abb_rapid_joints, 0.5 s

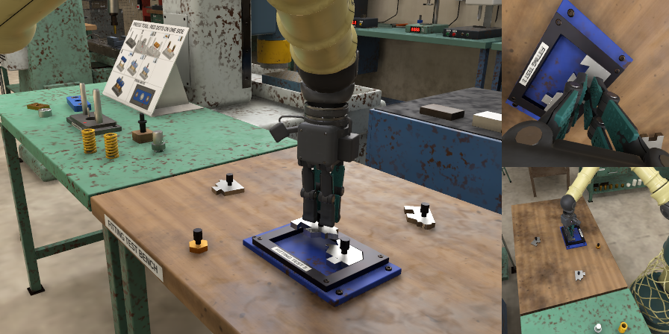R joints 155 54 9 109 -63 -63 -72, 645 -495 64, 0 0 -100, 99 10 0, 8. Torso joints 534. Camera 11 -863 406, 73 59 -35, 63 -78 -1
MoveAbsJ [155.0,53.8,9.4,109.2,-62.9,-63.1,-72.1], vmax, fine, tool0;
g_MoveTo 8.5;
Set_torso [534.5];

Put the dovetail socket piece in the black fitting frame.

MoveAbsJ [154.8,53.9,9.1,109.3,-63.2,-62.7,-72.1], vmax, fine, tool0;
g_MoveTo 0.0;
